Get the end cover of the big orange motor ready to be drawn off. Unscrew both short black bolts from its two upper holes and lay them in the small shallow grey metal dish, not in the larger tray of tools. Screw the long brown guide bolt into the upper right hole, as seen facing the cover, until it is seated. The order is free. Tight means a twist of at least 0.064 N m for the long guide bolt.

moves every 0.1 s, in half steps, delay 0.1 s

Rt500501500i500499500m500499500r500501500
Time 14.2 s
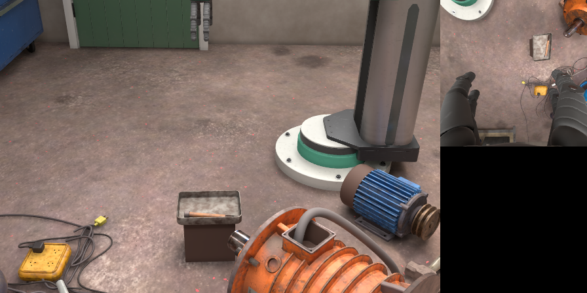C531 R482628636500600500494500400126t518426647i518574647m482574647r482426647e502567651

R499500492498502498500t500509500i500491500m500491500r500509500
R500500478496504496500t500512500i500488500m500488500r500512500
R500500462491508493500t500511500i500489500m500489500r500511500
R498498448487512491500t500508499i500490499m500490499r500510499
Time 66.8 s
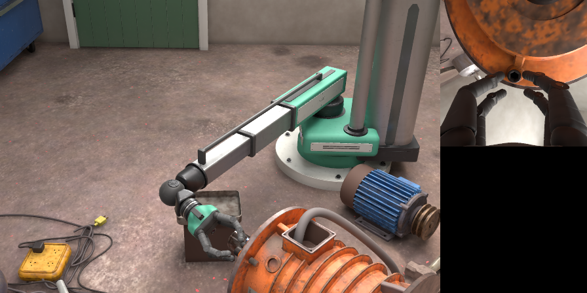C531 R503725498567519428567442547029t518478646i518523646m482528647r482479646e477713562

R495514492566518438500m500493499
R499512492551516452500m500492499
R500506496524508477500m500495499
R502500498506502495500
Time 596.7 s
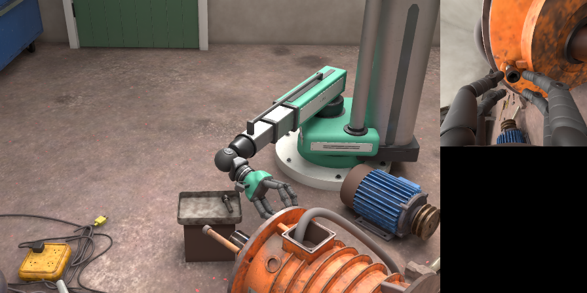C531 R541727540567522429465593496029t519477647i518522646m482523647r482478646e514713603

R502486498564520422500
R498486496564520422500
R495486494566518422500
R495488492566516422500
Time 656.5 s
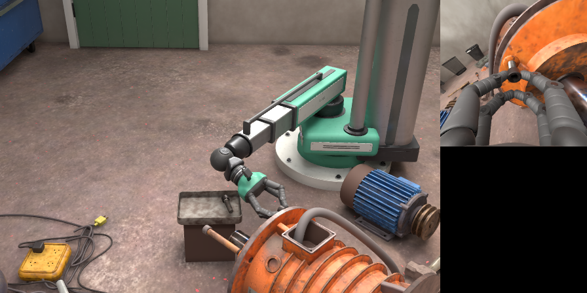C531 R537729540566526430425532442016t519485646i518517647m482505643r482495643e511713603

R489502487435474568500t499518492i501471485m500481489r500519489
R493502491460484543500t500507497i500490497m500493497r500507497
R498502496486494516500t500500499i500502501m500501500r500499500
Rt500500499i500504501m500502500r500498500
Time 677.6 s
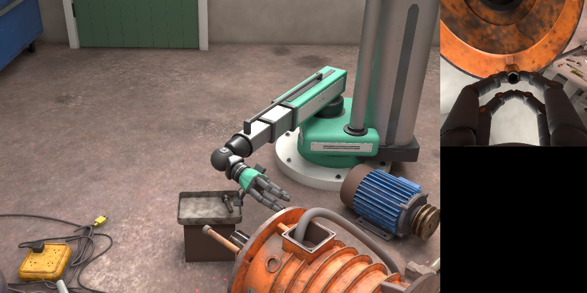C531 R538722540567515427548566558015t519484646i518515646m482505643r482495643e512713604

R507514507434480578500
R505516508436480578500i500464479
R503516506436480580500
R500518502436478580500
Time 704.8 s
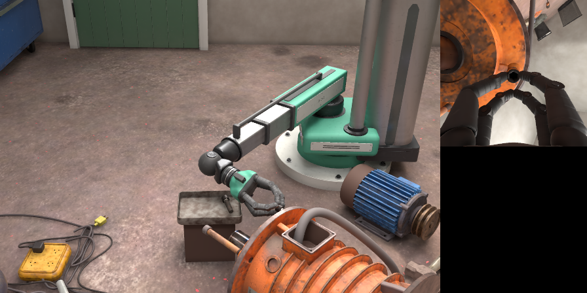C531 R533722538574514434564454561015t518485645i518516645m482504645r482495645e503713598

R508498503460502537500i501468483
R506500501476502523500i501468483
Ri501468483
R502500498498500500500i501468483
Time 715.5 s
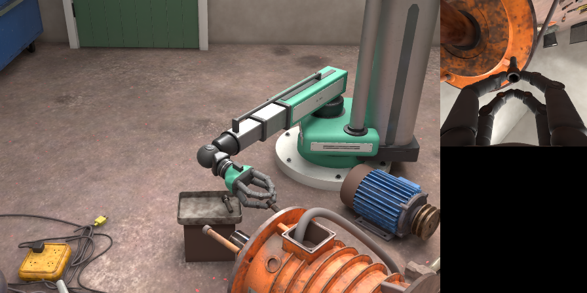C531 R528721546569513428573482567015t518485645i518516645m482506645r482496646e502713608

R493498507
R498498502
hold
hold
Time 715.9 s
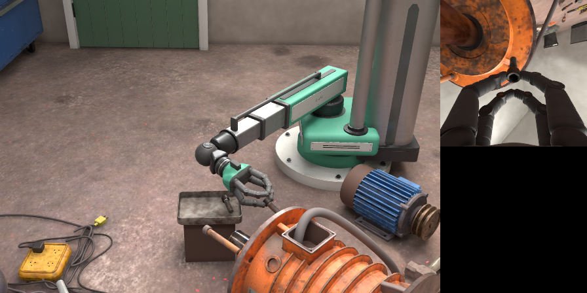C531 R526721547568513428573482566015t518485645i518516645m482506645r482496646e501713610

R500496500
R500484500e500486502
R500468500e502468502
R500452500e502458502
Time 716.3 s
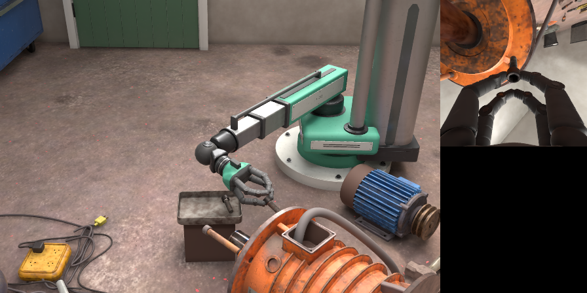C531 R526719547568513428573482566015t518485645i518516645m482506645r482496646e501712610

R500444500e500456502
R500444500e500456502
R500446500e500458502
R500450500t500521490i500467482e502458502
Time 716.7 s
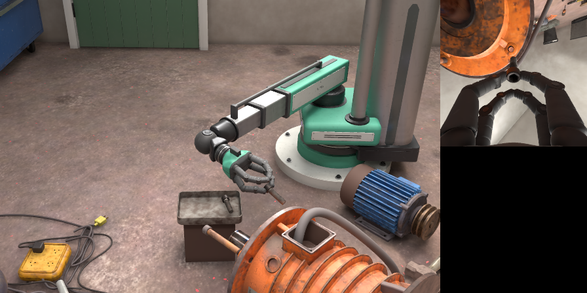C531 R526707547568512428573482566015t518485645i518516645m482506645r482496646e501702610

R500460500e502458500
R500476500e502468500
Re502488500
hold
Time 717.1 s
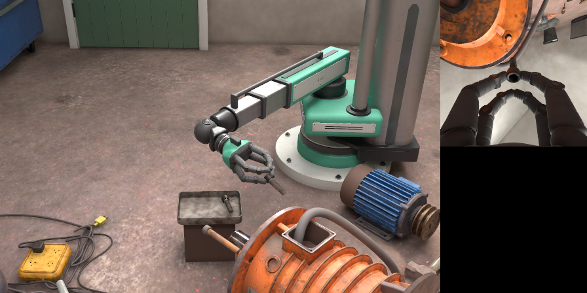C531 R526701547568513428573482566015t518484645i518516645m482506645r482496646e501693610

hold
hold
hold
R489500507500502500500
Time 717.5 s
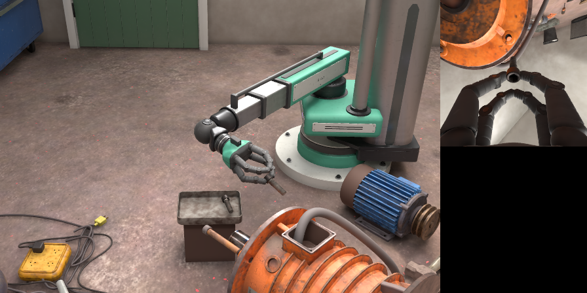C531 R526701547568513428573482566015t518484645i518516645m482506645r482496646e501693610

R475502515500504500500
R462504522500506502500
R451508530502508502500
R438512541504510504500
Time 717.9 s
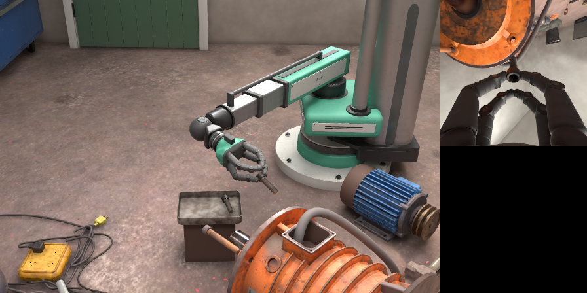C531 R520702551565515426576482563015t518484645i518516645m482506645r482496646e498693613

R429516550505510506500
R427518552507510505500
R430522554509512505500
R434528556511510509500
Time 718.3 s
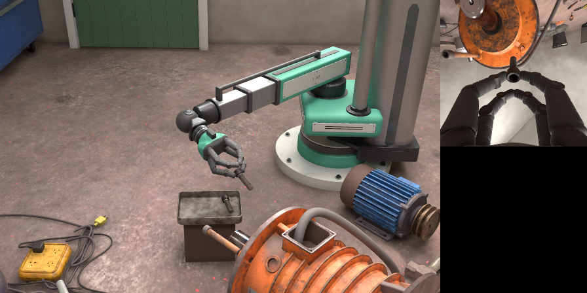C531 R504705562559521422581482556015t518484645i518516645m482506645r482496646e489693624

R436534557513508511500
R442544555517506512500
R453552551522504514500
R466556542526502515500
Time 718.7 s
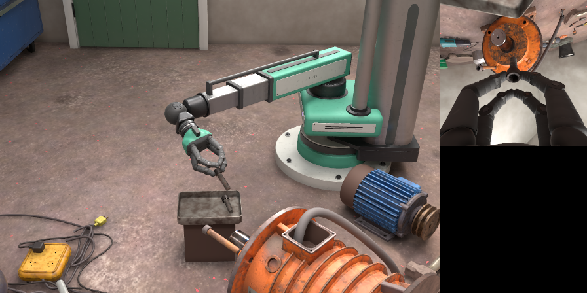C531 R491714574552535422585483549015t518484645i518516645m482506645r482496646e480693636

R479558532526498515500
R492550519524496515500
R499540508520496514500
R504530504515496508500
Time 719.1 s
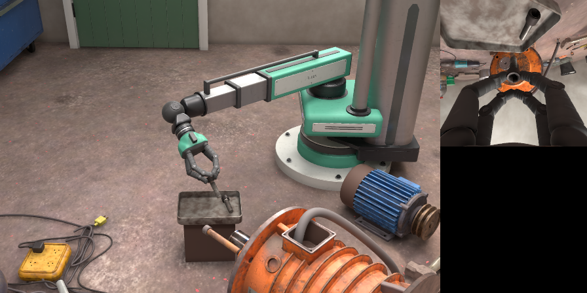C531 R487726581548554431587484547015t518484645i518516645m482506645r482496646e478693638

R504522502511496505500
hold
R500502500502500502500
hold
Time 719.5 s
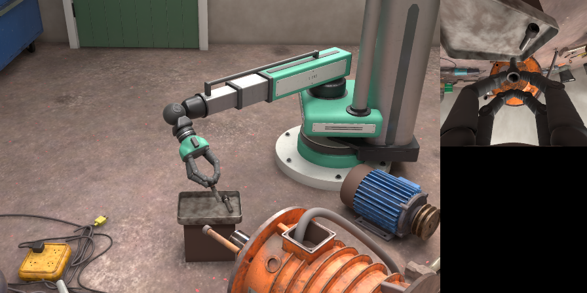C531 R488730581547560435586484548015t518484645i518516645m482506645r482496646e479693635

hold
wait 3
R505504491502498504500
R512512485505498508500
R517520476507496511500
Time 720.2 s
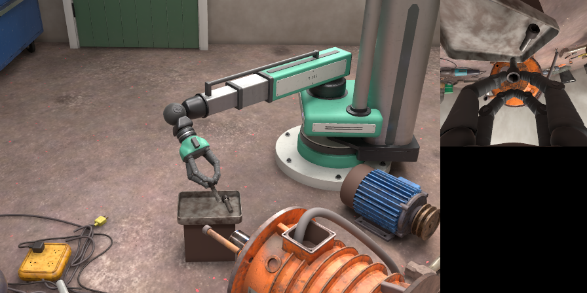C531 R488730580547561436586485548015t518484645i518516645m482506645r482496646e480693634

R519528474511496513500
R516530478514496515500
R509530489514496517500
R498524502511498513500
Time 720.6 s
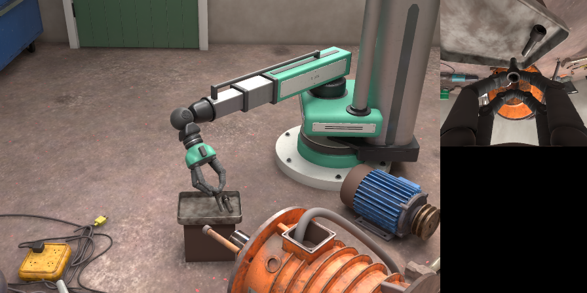C531 R492736575542571443586489549015t518484645i518516645m482506645r482496646e485693626

R489520513511498509500
R488520517511498509500
R490524515513498513500
R491526513516498514500
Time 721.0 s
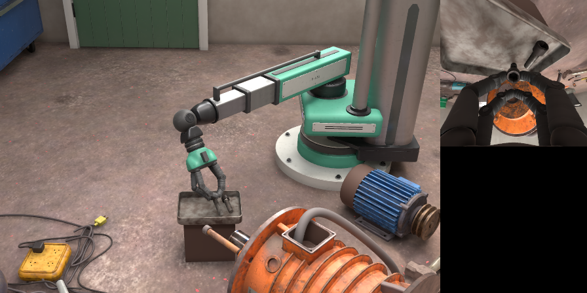C531 R490741578536579450586492550015t518485645i518516645m482506645r482496646e487693624

R495528509518496516500
R496526504518494516500
R498524502516494516500
R500522502518494518500
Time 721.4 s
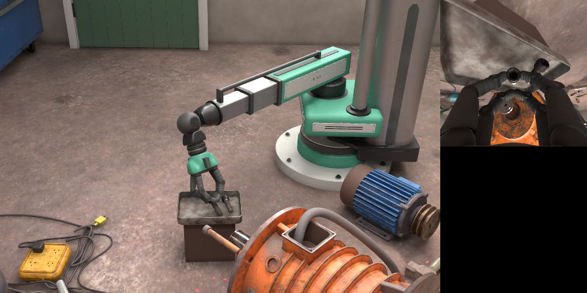C531 R488747580528588462585495552015t518485645i518516645m482506645r482496646e490693620

R504520500520492520500
R504516498516492516500
R504512498513494513500t500516494i500474488m500476486r500526485
R502508500509496507500t500505498i500490497m500491496r500509497
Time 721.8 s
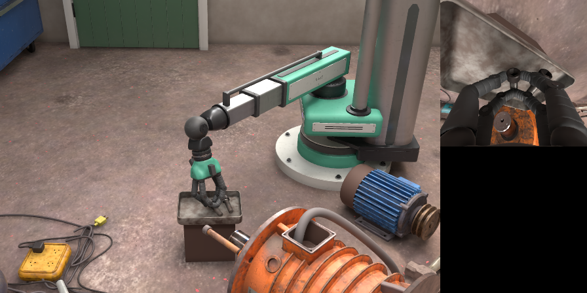C531 R488751580518595475583499556015t519485645i518516646m482506645r482497645e495693614

Rt500498500i500500499m500500501r500498502
Rt500497500i500501499m500501501r500496502
Rt500495501i500501499m500500499r500494503
Rt500495501i500501499m500500499r500491504
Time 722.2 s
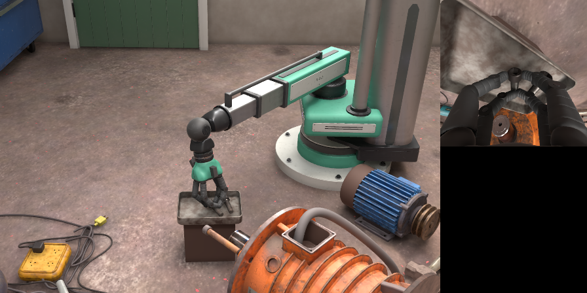C531 R489752580516596478582500558021t519484645i518521647m482511647r482500642e496693612

Rt500494501i500504499m500510499r500477505
Rt500497501i500504500r500471506
R500502500502500502500m500509500r500467506
Ri500499500r500470505
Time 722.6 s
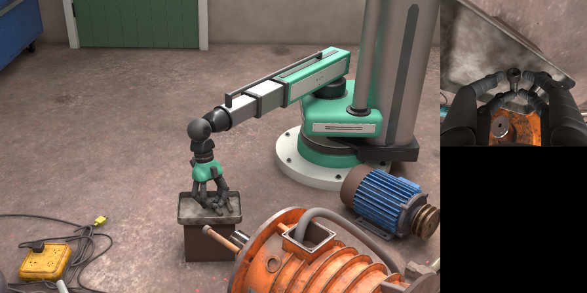C531 R489752580515596478582500558030t519478646i518524646m482517646r482492642e496693612

Ri500498500r500495500
Rr500507499
Rm500501500r500511499
hold
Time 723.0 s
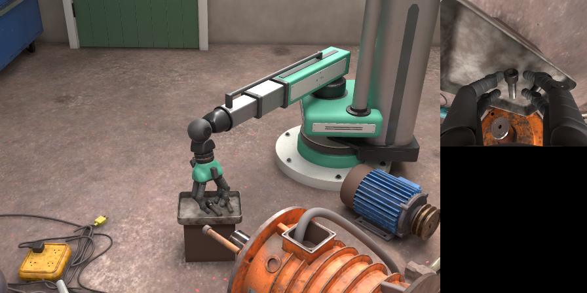C531 R489752581515597479582500558030t519478646i518523646m482522647r482470647e497693611

hold
hold
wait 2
R500496500
R500488500e500488500
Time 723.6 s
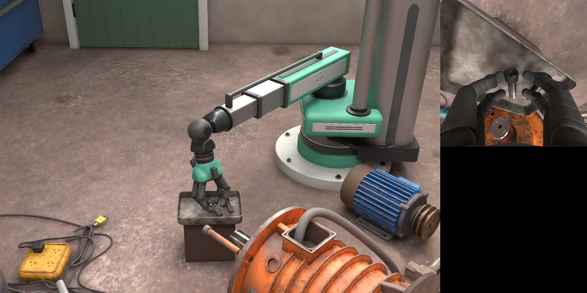C531 R489752580515597479582500558029t519478646i518523646m482522647r482477646e497693611

R500474500e500474500
R500462500e500462500
R500452500e498458502
R500444500e496456504
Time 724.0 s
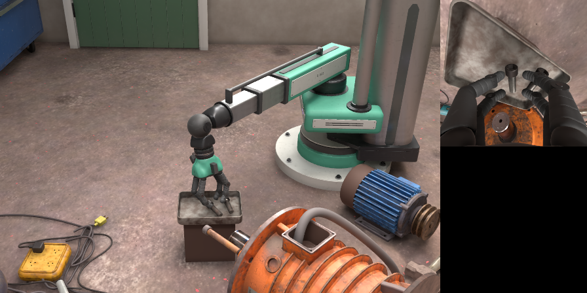C531 R489747580515597479582500558029t519478646i518523646m482522647r482477646e497688611

R500444500e496456504
R500444500e498458502
R500446500e500458500
R500444502e498458502
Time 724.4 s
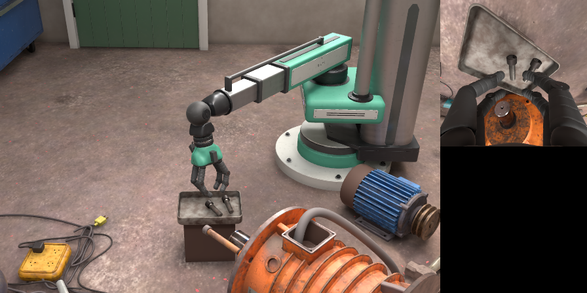C531 R489737580516596478582500558029t519478646i518523646m482522647r482477646e496678612

R500444500e498458502
R500444500e498458500
R500446500e500458500
R500446500e500458500
